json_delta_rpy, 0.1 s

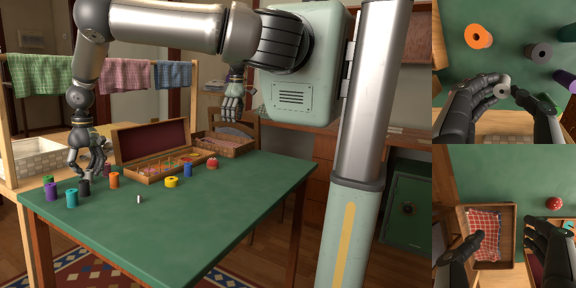R 401 -268 171, -1 1 -100, 1 100 1, 69, tips 0 -44 145, 23 43 146, 0 43 147, -23 43 146. L 628 286 44, 0 -1 -100, 8 100 0, 23, tips 0 18 144, 23 -17 145, 0 -23 147, -23 -16 145. Base. Camera -148 809 389, 49 -83 -27, -85 -52 4

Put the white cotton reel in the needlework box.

{"left": {"grip": 0.07}}
